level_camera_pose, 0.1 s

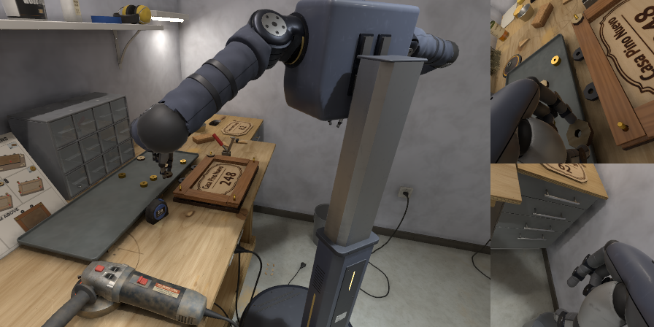R 473 422 1340, 0 100 0, -60 0 80, 18, tips 15 24 125, 15 69 126, 6 44 74, -9 40 66, -21 39 60. L -261 470 856, -1 100 0, -11 0 -99, 17, tips 15 -25 124, 15 -69 125, 6 -45 63, -10 -43 56, -22 -41 51. Base. Camera 586, 2 45 90, 100 -4 0
R618606585500600500440500580018t500500500i500500500m500500500r500500500l500500500 L435618464499600500489500401017t500500500i500500500m500500500r500500500l500500500 B500500500

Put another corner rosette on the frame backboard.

Ri500499500l500500499 L442618464500600499478499402002t501488497i502511497r500501500l501500500
